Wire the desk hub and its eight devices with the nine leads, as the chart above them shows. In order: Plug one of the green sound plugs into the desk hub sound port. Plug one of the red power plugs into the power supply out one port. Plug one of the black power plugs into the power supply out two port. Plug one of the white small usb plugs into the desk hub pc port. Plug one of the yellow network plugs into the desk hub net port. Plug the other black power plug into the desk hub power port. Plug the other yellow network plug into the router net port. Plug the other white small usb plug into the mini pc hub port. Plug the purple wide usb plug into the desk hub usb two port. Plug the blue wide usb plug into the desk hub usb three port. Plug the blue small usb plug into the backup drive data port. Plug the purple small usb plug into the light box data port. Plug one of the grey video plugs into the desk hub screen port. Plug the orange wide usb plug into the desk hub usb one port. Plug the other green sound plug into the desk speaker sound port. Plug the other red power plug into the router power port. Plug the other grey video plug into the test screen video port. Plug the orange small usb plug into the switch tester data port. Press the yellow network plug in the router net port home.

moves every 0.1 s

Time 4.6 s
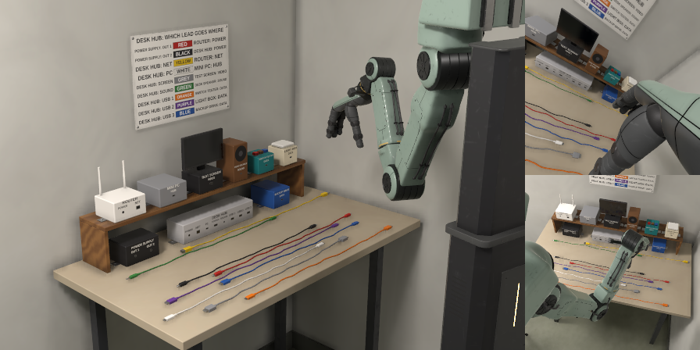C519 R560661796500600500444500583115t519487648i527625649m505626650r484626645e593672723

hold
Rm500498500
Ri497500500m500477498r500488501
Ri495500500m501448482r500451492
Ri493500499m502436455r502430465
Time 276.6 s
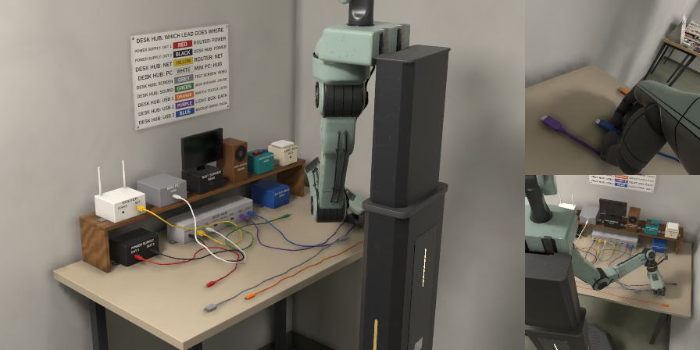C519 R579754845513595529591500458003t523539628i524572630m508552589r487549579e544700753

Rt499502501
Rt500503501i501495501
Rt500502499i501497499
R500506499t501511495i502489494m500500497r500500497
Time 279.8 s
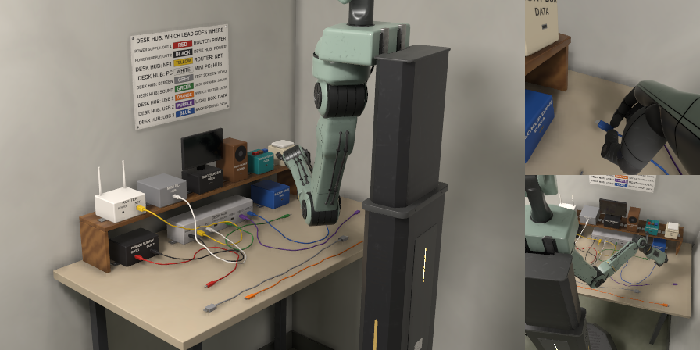C519 R535740869484595526581498558000t523542628i524568631m508554576r487552567e538701750

R475506517501484500500
R474510519500488500500
R477512518500492501500
R482513515
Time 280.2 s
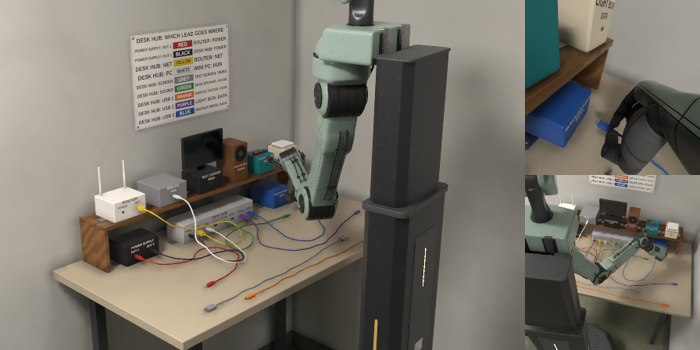C519 R524744877479595523568498573000t523542628i524568631m508554576r487552567e536698755

R489510509
R495504504
Rt502520488i504480486
Rt502516491i504484489m500500499r500500499
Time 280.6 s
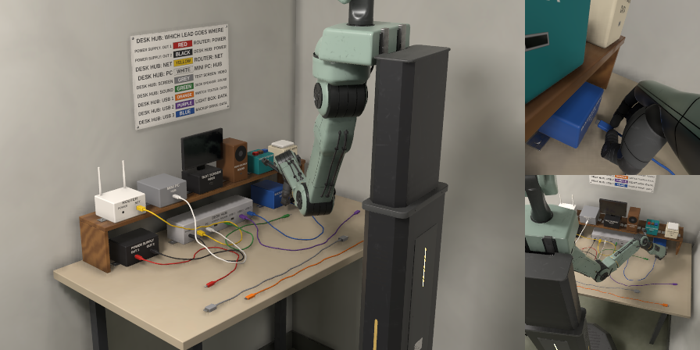C519 R521747880478595523568498573000t523542628i525568631m508554576r487552567e535697758

Rt501512494i502487492m500501498r500501498
Rt501510496i502490494m500500499
R501500500500499500500r499500500
R501500502500496499500m500499501r500499501
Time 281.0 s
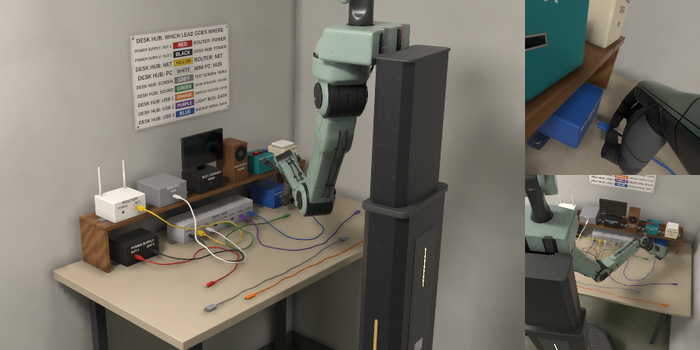C519 R521747880478595523568498573000t523542628i524567631m508555574r487553566e535697757

R500499503500494499500
R499499503499496499500
R498500503
hold
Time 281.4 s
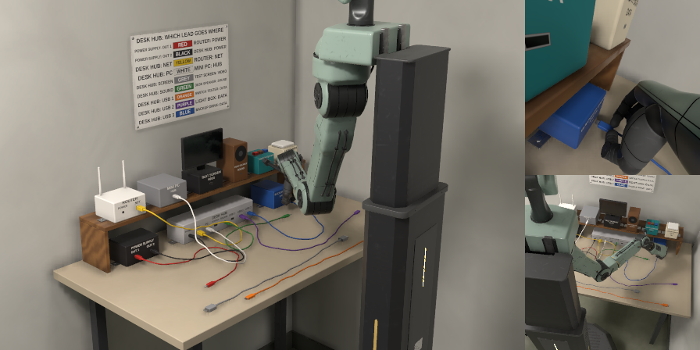C519 R521747881478595521563498577000t523542629i525568631m508554575r487552567e535696759

R499500500
hold
hold
R499500501
R498499502
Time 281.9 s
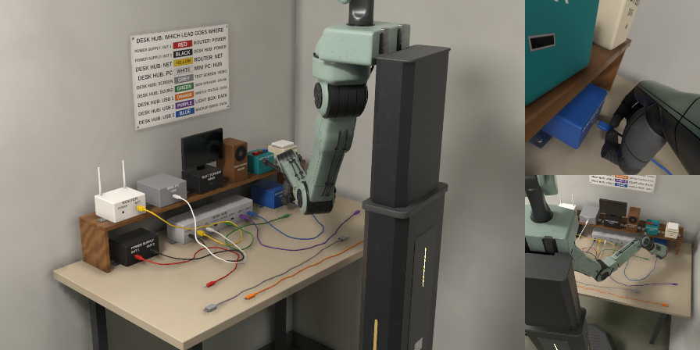C519 R521747881478595521563498577000t523542629i525568631m508554575r487552567e535696759

R498499502
R498500501
R498500502
R497499502
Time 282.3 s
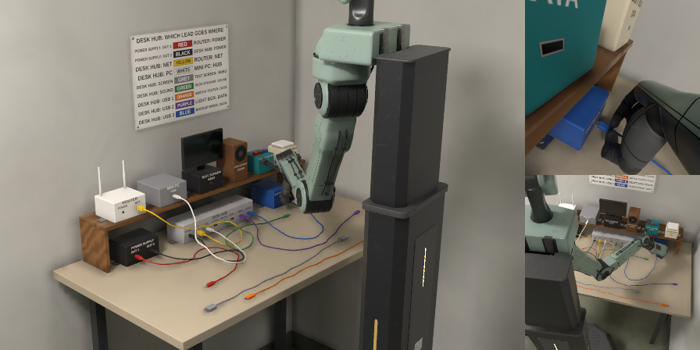C519 R520747882479595521563498577000t523542629i525567631m508554575r487552567e535695760

R497499502t502512494i503488493
R497500502t502515492i503486491
Rt503517491i503483489
R497500501t503519489i501481487
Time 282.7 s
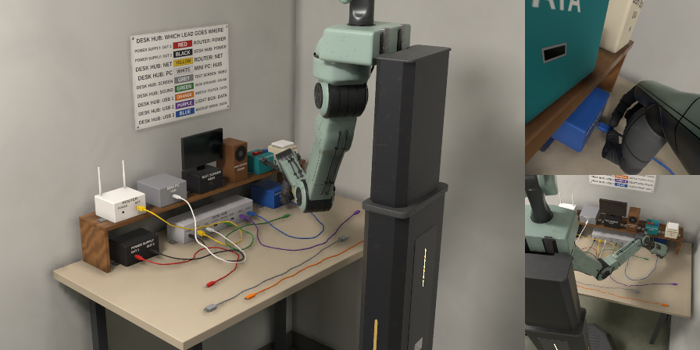C519 R520747882479595521564498577000t522542629i526568631m508554575r487552567e534695760

Rt505521488i504479486
Rt505522487i505479485
R498500502
R497500502
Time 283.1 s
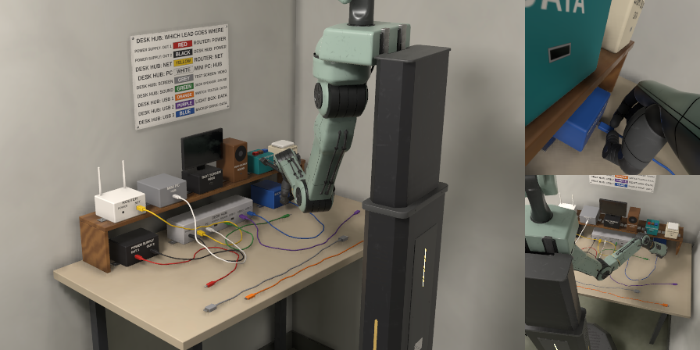C519 R519747882479595521563498577000t521542629i524568631m508554575r487552567e534695760

R496499502
R496499503
R496499504
R495499505
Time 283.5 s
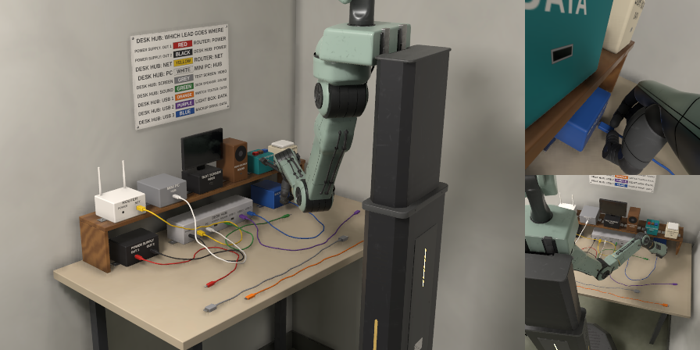C519 R519747882479595521564498577000t521542629i524568631m508554575r487552567e534695761

hold
R495499504
hold
hold
R495498504
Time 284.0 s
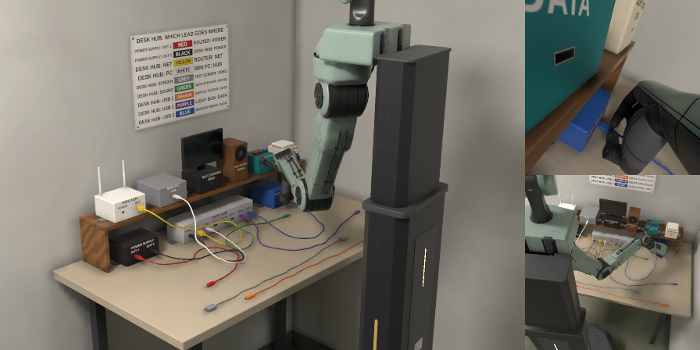C519 R519747883479596521564498577000t521542629i524568631m508554575r487552567e534695761

R494498504
R493498505
R492498506501499501500
R492498506
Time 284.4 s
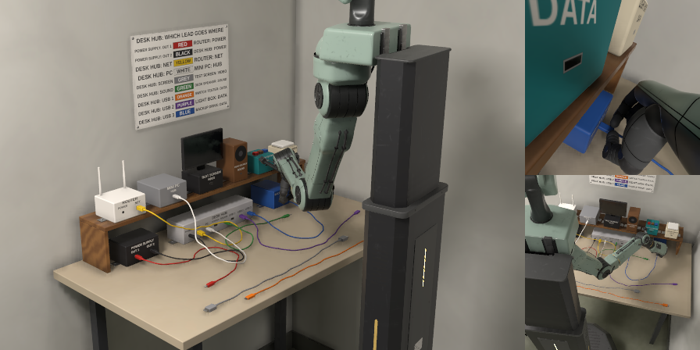C519 R518746883478595521563498577000t521542629i524568631m508554575r487552567e534694761

R493499505501500502500
R493499505
hold
hold
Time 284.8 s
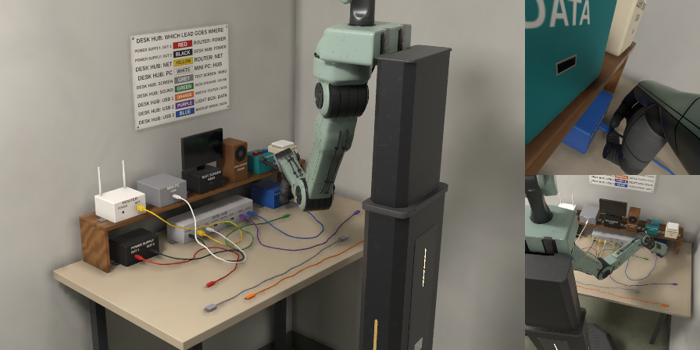C519 R518747883477595521564498577000t521542629i524568631m508554575r487552567e534694761

R496499502t502512494i502488493
R499499499t501500500i500499500
R500499499t500499500i500501500
R500498498
